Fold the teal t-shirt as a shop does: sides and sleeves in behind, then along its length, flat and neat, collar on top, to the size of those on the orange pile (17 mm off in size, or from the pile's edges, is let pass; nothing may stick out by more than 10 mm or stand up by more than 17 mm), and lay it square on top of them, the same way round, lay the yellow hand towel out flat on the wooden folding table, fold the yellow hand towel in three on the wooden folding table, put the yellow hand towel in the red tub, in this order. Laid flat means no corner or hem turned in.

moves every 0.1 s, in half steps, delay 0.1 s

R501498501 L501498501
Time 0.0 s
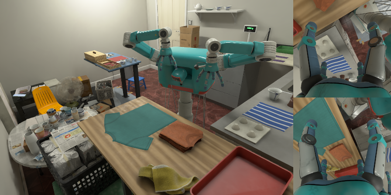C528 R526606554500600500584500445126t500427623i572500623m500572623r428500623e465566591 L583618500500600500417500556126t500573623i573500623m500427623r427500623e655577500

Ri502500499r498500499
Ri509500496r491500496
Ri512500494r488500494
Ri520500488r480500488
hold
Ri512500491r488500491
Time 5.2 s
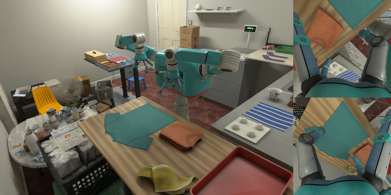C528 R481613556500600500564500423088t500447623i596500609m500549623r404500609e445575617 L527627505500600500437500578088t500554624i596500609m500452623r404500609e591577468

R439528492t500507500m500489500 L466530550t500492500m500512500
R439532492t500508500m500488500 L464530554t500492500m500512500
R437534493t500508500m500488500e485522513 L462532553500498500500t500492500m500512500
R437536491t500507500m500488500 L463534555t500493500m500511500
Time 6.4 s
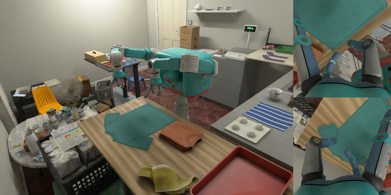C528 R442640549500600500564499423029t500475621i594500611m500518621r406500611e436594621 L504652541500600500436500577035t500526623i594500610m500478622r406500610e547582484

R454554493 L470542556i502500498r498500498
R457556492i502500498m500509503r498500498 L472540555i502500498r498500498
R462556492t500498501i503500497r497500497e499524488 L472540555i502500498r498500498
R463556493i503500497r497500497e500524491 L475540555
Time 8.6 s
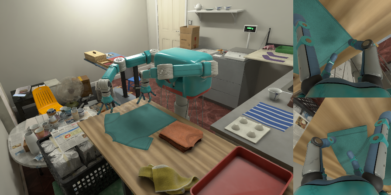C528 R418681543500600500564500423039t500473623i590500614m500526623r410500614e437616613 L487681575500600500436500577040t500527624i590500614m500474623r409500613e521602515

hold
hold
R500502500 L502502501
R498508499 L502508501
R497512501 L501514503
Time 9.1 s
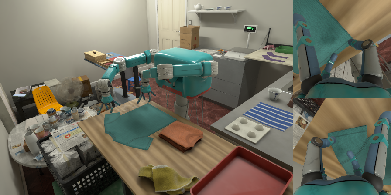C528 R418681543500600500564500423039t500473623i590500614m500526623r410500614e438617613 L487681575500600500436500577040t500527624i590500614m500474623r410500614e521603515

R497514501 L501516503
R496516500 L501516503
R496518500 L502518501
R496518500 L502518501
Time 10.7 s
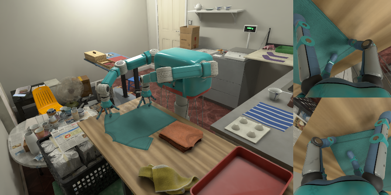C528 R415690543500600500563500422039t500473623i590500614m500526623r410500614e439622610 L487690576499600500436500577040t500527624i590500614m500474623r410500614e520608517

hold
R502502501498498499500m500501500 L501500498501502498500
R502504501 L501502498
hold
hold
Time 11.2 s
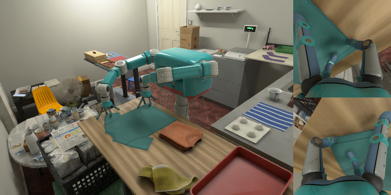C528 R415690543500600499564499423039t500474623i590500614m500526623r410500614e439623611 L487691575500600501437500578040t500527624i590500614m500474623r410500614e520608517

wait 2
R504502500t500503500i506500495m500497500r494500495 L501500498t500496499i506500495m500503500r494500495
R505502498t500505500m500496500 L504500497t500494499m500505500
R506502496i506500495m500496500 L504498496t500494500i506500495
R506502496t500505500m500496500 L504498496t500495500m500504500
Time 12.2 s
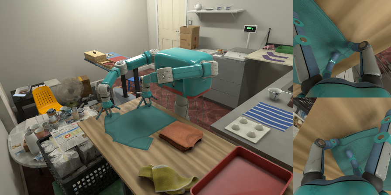C528 R417690542500600499564499423024t500482623i596500609m500520623r404500609e440623610 L488691574500600500437500578024t500518623i596500609m500481623r404500609e521608515

R506502496t500504500m500496500 L504498497t500495500m500504500
R506502496t500504501m500496501 L504498497t500495500m500504500
R506502496t500503501m500496501 L504498496t500495500m500504500
R506502496t500504500m500496500 L506500496t500495500m500504500
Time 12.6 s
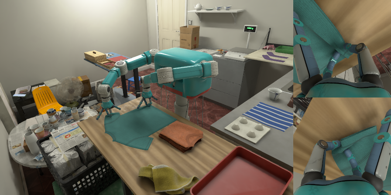C528 R417690541500600499564499423016t500486623i596500609m500516623r405500610e440623609 L489691573500600500437500578015t500513623i596500609m500484623r405500610e521608514

R506502496t500505500m500495500 L505500498t500495500m500504500
R504502496m500495500e504496491 L504498497t500495500m500504501
R504502497t500504500m500495500 Lt500494499m500504500
Rt500504500m500495500 Lt500494499m500505500
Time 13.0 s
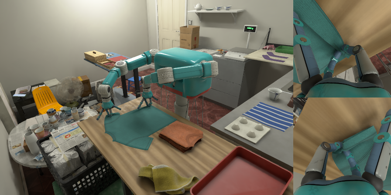C528 R418690540500600499564499423006t500492623i596500609m500511623r405500610e441622608 L489691573500600500437500578007t500508624i596500609m500488623r405500610e521608514

Rt500504500m500495500 Lt500493499m500507499
Rt500504500m500495500 Lt500499499m500505499
Rt500501499m500497498 Lt500487492i499500501m500518490r500500499
Rt500513492i499500501m500481488r500500499 Lt500476483i497500503m500532476r502500502
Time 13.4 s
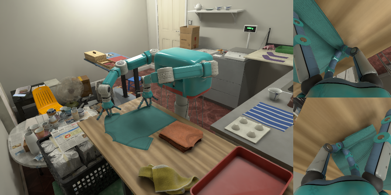C528 R418690540500600499564499423001t500494624i596500609m500509624r405500610e441622608 L489690572500600500437500578003t500506625i596500609m500490625r405500610e521607513

Rt500523483i496500503m500468474r502500502 Lt500468475i494500505m500539463r505500504
Rt500529477i493500505m500461464r505500504 Lt500469475i493500505r505500504
Rr506500504 Li494500505r506500504
Ri495500504r506500504 Li495500504r505500504
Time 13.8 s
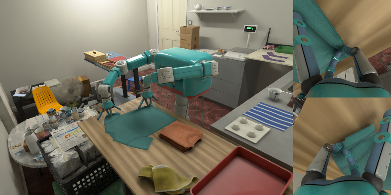C528 R418690540500600499564499423000t500495623i591500612m500508624r409500613e441622608 L489691572500600500437500578001t500505624i590500614m500491624r410500614e521607513

Ri494500504r506500504 Li494500504r505500504
R503496499r506500504 L502498501i495500503r505500503
R506482496i494500504r506500503 L503492499i497500502r502500501
R509468491i494500503r506500503 L504486497i496500502
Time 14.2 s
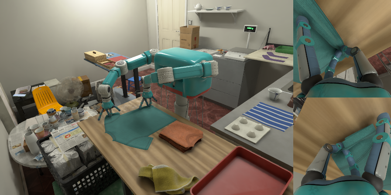C528 R418690540501600499564499423000t500495623i585500617m500508624r416500618e441621608 L489690572500600500437500578001t500505624i584500618m500491624r417500619e521607513

R513456487501500503500i494500503r505500503 L506482496498498499500i496500502
R518454482i494500503r505500503 L506480496
R520452479i495500502 L507480495i496500502
R522456473i496500502r502500501 L508482493i496500502
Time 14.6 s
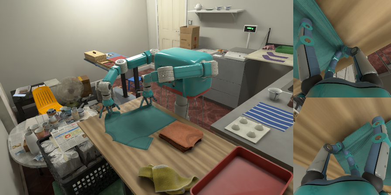C528 R421681537499600500564500423000t500494623i579500620m500508624r422500621e442617605 L490687571501600500436501577001t500505624i580500620m500491624r420500620e522605512

R527458469 L512482490
R530464468 L513484488i497500501
R531466464 L513486488
R532470462 L513488487
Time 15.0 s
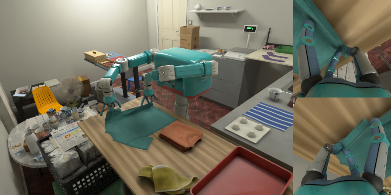C528 R426674531499600500564500423000t500494623i576500621m500508624r423500622e444614601 L492684569501600500436501577001t500505624i577500621m500491624r420500620e523603510

R532474462 L513488487i499500500
R530480466 L513490487e507484490
R528486471 L513494488e506486492
R519490480 L509496491e504496491
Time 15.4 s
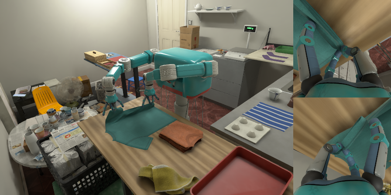C528 R433669522499600500564500423000t500494623i576500622m500508624r423500622e452612592 L495682566500600500436501577001t500505624i575500622m500491624r420500620e525599506

R509492491
hold
Rr501500500
hold
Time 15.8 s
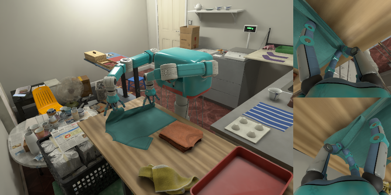C528 R435668520499600500564500423000t500494623i576500622m500508624r423500622e453612590 L496682565501600500436501577001t500505624i575500622m500491624r420500620e525599505

hold
hold
R502498501
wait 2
R500496504500502500500 L501498503 B500500501
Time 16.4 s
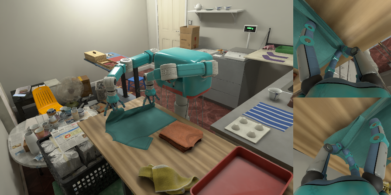C528 R435668520499600500564500423000t500494623i576500622m500508624r424500622e454612590 L496682565501600500436501577001t500505624i575500622m500491624r420500620e525599505

R499496506 L500498504 B500500504
R496496509 L499498506500502500500 B500500508
R496496509500502500500 B500500513
R496496512 L501496507499502502500 B500500518
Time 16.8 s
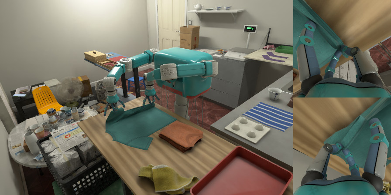C528 R434668520500600500564500423000t500494623i576500622m500508624r424500622e452612591 L495682565501600500436501577001t500505624i575500622m500491624r420500620e526599506

R494496515500504500500 L500496509499504502500 B500501520
R489498521500506500500 L497498510500506500500 B500502521
R484498528500506500500 L493498512500506500500 B500503522
R485498530500506500500e473490531 L494498515500506500500 B500504522
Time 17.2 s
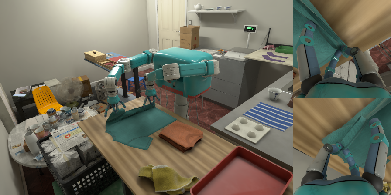C528 R436668517500600500565500424000t500494623i576500622m500508624r424500622e449611588 L496682563500600500434500576001t500505624i575500622m500491624r420500620e529600506

R483496532500508500500 L495496516500508500500 B500505521
R482496533500508500500 L495496516500508500500 B500506520
R483498534500508500500 L495498516500508500500 B500507519
R483496532500508500500 L494498516500508500500 B500507517
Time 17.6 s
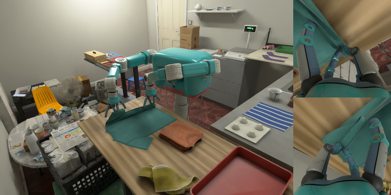C528 R437668516500600500566500425000t500494623i576500622m500508624r424500622e443610588 L496682563500600500434500575001t500505624i575500622m500491624r420500620e533600507

R485496529500506500500 L495498514500506500500 B500508515
R487496525500506500500 L496496512500506500500 B500509512
R490498520500506500500 L497496510500506500500 B500510508
R493498517500504500500 L498498509
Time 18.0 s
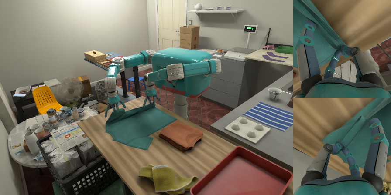C528 R436668517500600500566500424000t500494623i576500622m500508624r424500622e438609590 L496682564500600500434500575001t500505624i575500622m500491624r420500620e535601509

R494496515500502500500 L500498507499504502500
R496496512500502500500 L500498507
R497498508500502500500 L499498504500502500500
R496498505500502500500
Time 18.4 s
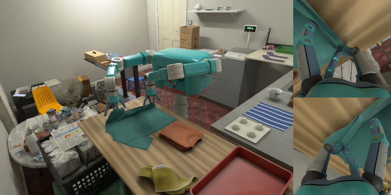C528 R436668520500600500564500423000t500494623i576500622m500508624r424500622e436609592 L496682565500600499436500577001t500505624i575500622m500491624r420500620e535601510

hold
hold
hold
B500500500
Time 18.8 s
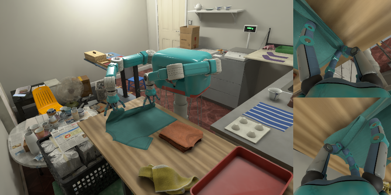C528 R435668520500600500564500423000t500494623i576500622m500508624r424500622e436609593 L496682565500600500436500577001t500505624i575500622m500491624r420500620e535601510

hold
hold
hold
hold
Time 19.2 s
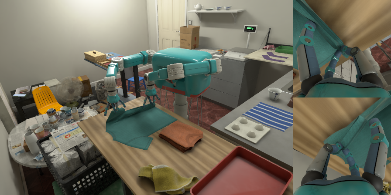C528 R435668520500600500564500423000t500494623i576500622m500508624r424500622e436609593 L496682565500600500436500577001t500505624i575500622m500491624r420500620e536601510

R500498503
hold
hold
hold
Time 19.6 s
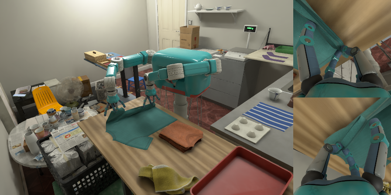C528 R435668520500600500564500423000t500494623i576500622m500508624r424500622e436609593 L496682565500600500436500577001t500505624i575500622m500491624r419500620e536601510

hold
hold
hold
R508496493 L502498501502500501500
R514498485499500502500 L503500500505500504500
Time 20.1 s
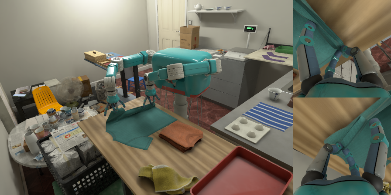C528 R435668520500600500564500423000t500494623i576500622m500508624r424500622e436610592 L496682565500600500436500577001t500505624i575500622m500491624r419500620e536601510

R520498477 L505500496506500505500
R521500476499500502500 L506502495506500505500
R525502474 L507502498507500508500
R526506472498502503500 L508502496508500509500
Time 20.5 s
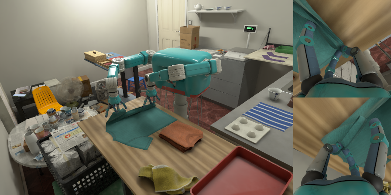C528 R438669516499600500564500423000t500494623i576500622m500508624r424500622e439610589 L496683564497600504436495577001t500505624i575500622m500491624r419500620e537602507

R526508472 L506502495510502507500
R526508472496500502500 L506504495510500507500
R526510472 L506504495510500507500
R525514474499500502500 L508502493511500508500
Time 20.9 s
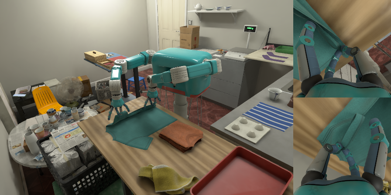C528 R444671508497600498563500423000t500494623i576500622m500508624r424500622e445612582 L498684563491599511437485576001t500505624i575500622m500491624r419500620e542604501

R524520475499500502500 L509504494510500510500
R522522477498500503500 L508504496508500509500
R520526480 L505502496510500507500
R520528480 L508502496510500507500
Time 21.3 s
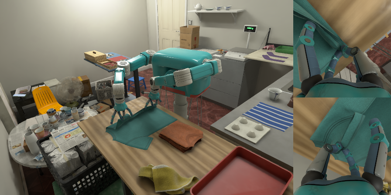C528 R449676503496600497563500423000t500494623i576500622m500508624r424500622e452616577 L499685562484597519439476575001t500505624i575500622m500491624r419500620e546606495

R519528482499500502500 L508502493508500506500
R516526485498500503500 L505502496508502506500m500538464
R513522490 L504500498506502505500
R510518493 L506500499505500504500
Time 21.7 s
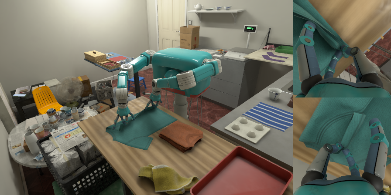C528 R452683499495600496563500422000t500494623i576500622m500508624r424500622e457620573 L499686561480595525440468574001t500505624i575500622m500491624r419500620e549609491

R505510496
hold
hold
hold
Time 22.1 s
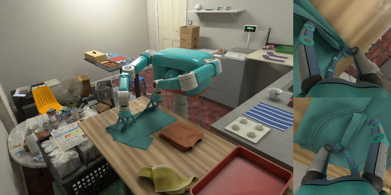C528 R453685498494600496563500422000t500494623i576500622m500508624r424500622e458621572 L500686560479594526440466573001t500505624i575500622m500491624r419500620e550609491

hold
R503496500t500525480i502500499m500465468r498500499 Lt500473478i502500499m500535469r495500497
Rt500510491i509500496m500481485r490500495 L500496500499500502500t500489489i508500496m500519485r494500496
R503494500t500492498i516500491m500504497r484500490 L502494501t500508497i516500491m500497497r489500492
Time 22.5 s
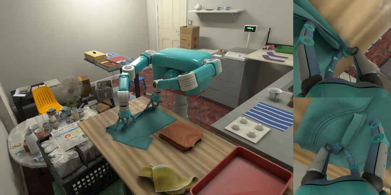C528 R453685498495600496563500422000t500494623i576500621m500508624r424500621e459621572 L500686560479594526440466573001t500505624i576500621m500491623r418500619e550609491

R503494500t500485500i515500491m500513500r485500490 L502494501t500515499m500488500r492500494
Rt500484501i513500490m500516501r489500492 L502494501t500515500i511500492m500485501r493500495
R503496500m500513502r493500495 Lt500512501i508500494m500487502r495500496
R504496498t500497501m500505501r496500497 L503494500t500504500i506500495m500494501
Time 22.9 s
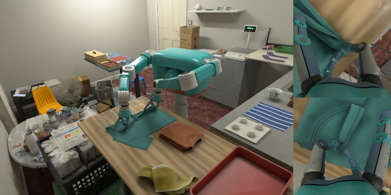C528 R454685498495600496563500422020t500482623i591500613m500516622r409500612e459621572 L500686560478594526441466573020t500518623i590500613m500484622r412500615e550608491

R504494498498500499500r497500498 L503494500t500500501m500499501r497500497
R505490496 L505492496498502499500t500498500r497500497
R508486493t500501500 L510488490497502498500i501500499m500501500r496500497
R512482491 L512484484495500496500t500499500r496500497
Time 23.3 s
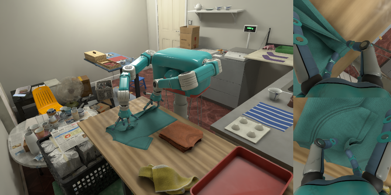C528 R454684497495600495563499422029t500479624i596500609m500521623r404500609e460620572 L500685560479594526441467573030t500522623i596500609m500479623r410500614e551608490

R514480491 L514482481494498495500r497500497
R510476493 L514480481492500494500r497500497
R509474494 L516478482490500493500r496500497
R510472497 L516474482490500493500
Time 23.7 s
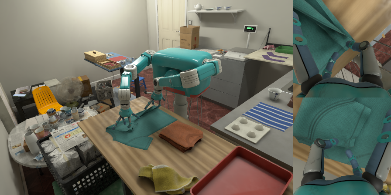C528 R457679495495600495563499422028t500479623i596500608m500521623r404500608e463618569 L503681555483596521440473575028t500521623i596500608m500479623r407500611e553602489

R510470500 L514472481490500490500
R508468503 L513472482490500490500
R509470504e492474504 L512472484490500493500
R510472507e487476508 L512474487490500493500
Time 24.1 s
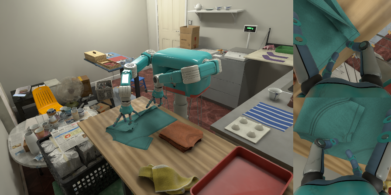C528 R458674495495600495563499422028t500479623i596500608m500521623r404500608e462614570 L506676551489598514438482577028t500521623i596500608m500479623r404500609e554596489

R508472509 L510476487490500493500
R508476509 L507478490492500494500
R505480506 L506482492495500496500
R505486504 L505488496497500498500
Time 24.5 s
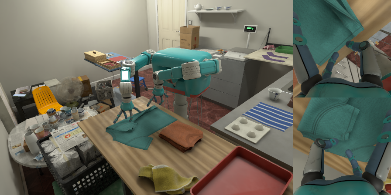C528 R460669496495600495563499422028t500479623i596500608m500521623r404500608e460611571 L508672548493599508437489577028t500521623i596500608m500479623r404500609e554593490

hold
hold
R500498503
hold
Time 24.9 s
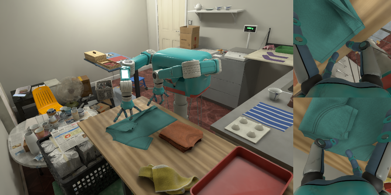C528 R460668496495600495563499422028t500479623i596500608m500521623r404500608e459610571 L509671547494600507437491577028t500521623i596500608m500479623r404500609e554592490

L502498501
L500498503
L493498510498500499500
L485500516497500498500
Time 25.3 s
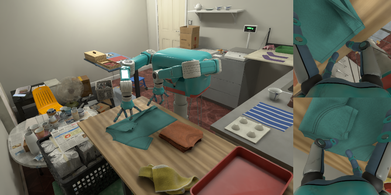C528 R460668496495600495563499422028t500479623i596500608m500521623r404500608e459610571 L509671547494600507437491577028t500521623i596500608m500479623r404500609e554592490

L479500522494500495500
L476502525492500494500e463494540
L474506528492500494500
L474510528492500494500
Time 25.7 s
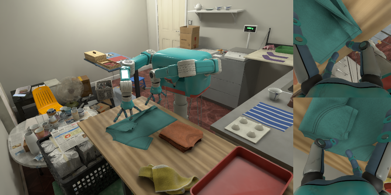C528 R460668496495600495563499422028t500479623i596500608m500521623r404500608e459611571 L504671551498600503437496578028t500521623i596500608m500479623r404500609e548592496

L477514525492500494500
L479518522492500494500
L481520518490500493500
L484520515490500493500
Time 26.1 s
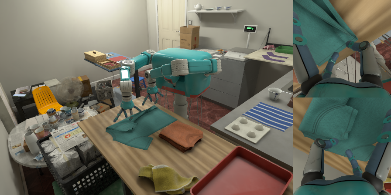C528 R460668496495600495563499422028t500479623i596500608m500521623r404500608e459611571 L499675556502600497437504578028t500521623i596500608m500479623r404500609e540594505

L489522512492500494500
L491526508495500496500
L494530505497500498500
L495532504
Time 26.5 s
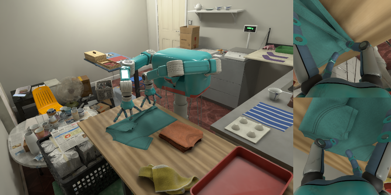C528 R460668496495600495563499422028t500479623i596500608m500521623r404500608e459611571 L496681559507599491438512577028t500521623i596500608m500479623r404500609e535599513

L499530504498500499500
L502524501
L502512501498500499500
hold
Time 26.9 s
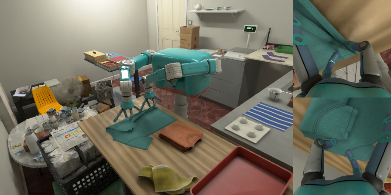C528 R460668496495600495563499422028t500479623i596500608m500521623r404500608e459611571 L496687559509599490438513577028t500521623i596500608m500479623r404500609e533602514

hold
L502498501
Lt500496500m500504500
Lt500495500m500505500
Lt500495500
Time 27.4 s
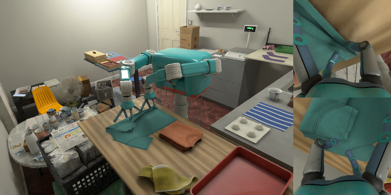C528 R460668496495600495563499422028t500479623i596500608m500521623r404500608e459611571 L496688559509599489438514577025t500519623i596500608m500480623r404500609e533603514

Lt500495500m500505500
Lt500495500m500505500
Lt500495500m500505500
Lt500495500m500505500
